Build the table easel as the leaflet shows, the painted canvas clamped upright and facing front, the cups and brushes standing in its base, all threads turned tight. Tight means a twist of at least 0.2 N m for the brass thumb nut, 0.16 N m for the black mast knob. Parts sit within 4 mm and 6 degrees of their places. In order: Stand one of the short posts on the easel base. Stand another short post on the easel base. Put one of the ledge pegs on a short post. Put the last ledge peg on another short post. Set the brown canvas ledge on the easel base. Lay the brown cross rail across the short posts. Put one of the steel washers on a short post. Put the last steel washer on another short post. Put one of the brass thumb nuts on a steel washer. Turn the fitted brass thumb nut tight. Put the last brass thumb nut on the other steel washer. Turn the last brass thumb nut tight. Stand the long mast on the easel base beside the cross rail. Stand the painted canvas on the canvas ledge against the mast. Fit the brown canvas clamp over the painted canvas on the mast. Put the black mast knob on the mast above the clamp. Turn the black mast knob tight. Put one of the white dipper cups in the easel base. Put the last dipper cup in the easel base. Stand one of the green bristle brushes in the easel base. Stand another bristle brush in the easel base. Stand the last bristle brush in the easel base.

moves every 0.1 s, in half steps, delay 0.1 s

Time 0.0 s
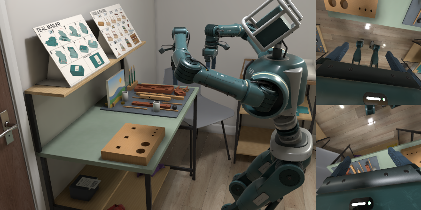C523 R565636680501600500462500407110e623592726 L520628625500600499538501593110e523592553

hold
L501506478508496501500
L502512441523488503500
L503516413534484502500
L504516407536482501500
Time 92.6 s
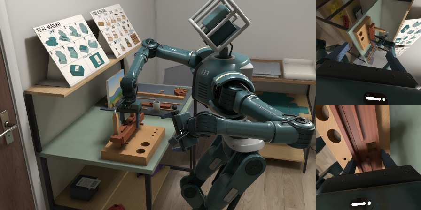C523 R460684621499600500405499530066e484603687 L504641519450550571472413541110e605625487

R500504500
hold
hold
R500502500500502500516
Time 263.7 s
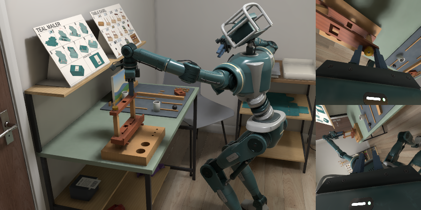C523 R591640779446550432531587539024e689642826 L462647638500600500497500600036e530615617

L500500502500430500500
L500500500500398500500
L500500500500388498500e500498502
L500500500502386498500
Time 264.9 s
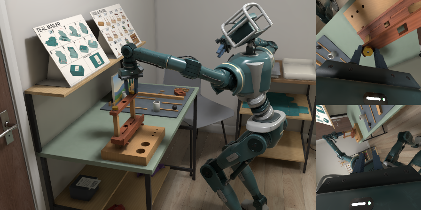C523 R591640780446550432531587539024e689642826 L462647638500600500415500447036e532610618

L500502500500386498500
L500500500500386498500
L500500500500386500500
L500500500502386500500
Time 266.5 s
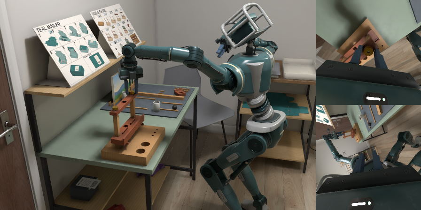C523 R591639780446550432531587539024e689642827 L462647638500600500595500531036e535599624

L500500500500500500464
hold
hold
hold
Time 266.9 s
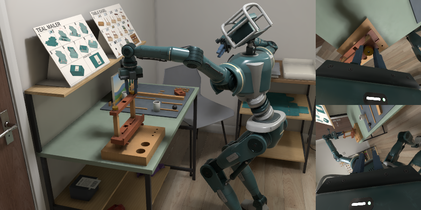C523 R591640780446550432531587539024e689642827 L462647638500600500595500531027e535599625

hold
hold
L500500500500524500500
L500500500500568500500
L500500500500600502500
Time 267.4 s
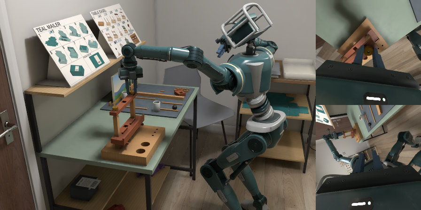C523 R591640780446550432531587539024e689642827 L462647638501600500597500525026e535600624

L500500500500610502500
L500500500500612502500
L500500500500610502500
L500500500500610502500
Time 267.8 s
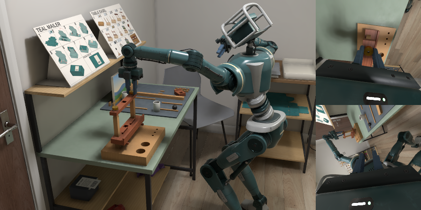C523 R591640780446550432531587539024e689642826 L462647638500600500587500451026e534603622

L500500500500612502500
L500500500500612502500
L500500500500612502500
L500500500500610500500e493520493
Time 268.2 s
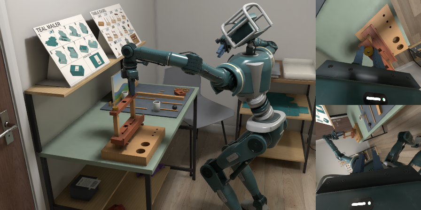C523 R591640780446550432531587539024e689642826 L462647638500600500525500403026e533606620

L500500500500610500500
L500500500500596500500
L500500500500568502500
L500502498500562500500
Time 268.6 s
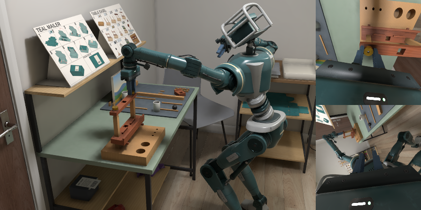C523 R591640780446550432531587539024e689642826 L462647638500600499450500413026e532610619

L500502498500582500500
L500502498500602500500
L500502498500610500500
L500502498500612500500
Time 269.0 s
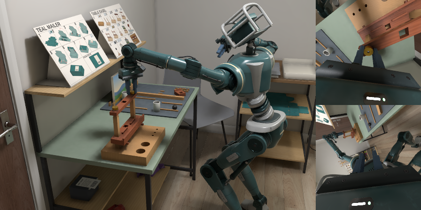C523 R591640780446550432531587539024e689642826 L462647638500600500411500455026e532611618

L500502498500612500500
L500502498500596500500
L500500500500486500500
hold
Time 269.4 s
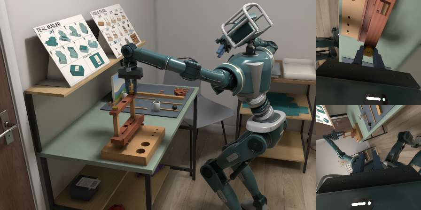C523 R591640780446550432531587539024e689642827 L462648638500600500404500529026e531613618

hold
L500500500
hold
L500500500500502500500
L500500500500516500500
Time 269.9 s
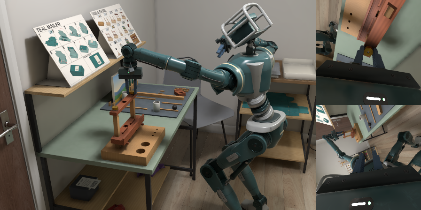C523 R591640779446550432531587539024e689642827 L462648638500600500400500508025e531612618

L500500500500534500500
L500500500500544500500
L500500500500544500500
L500500500500534500500
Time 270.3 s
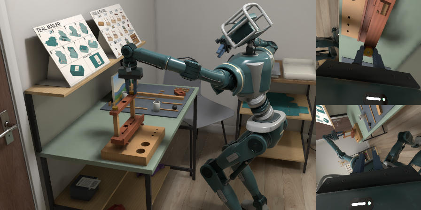C523 R591640780446550432531587539024e689642827 L462648638500600500403500526025e531612618

L500500500500524500500
L500500500500518500500
L500500500500516500500
L500500500500516500500
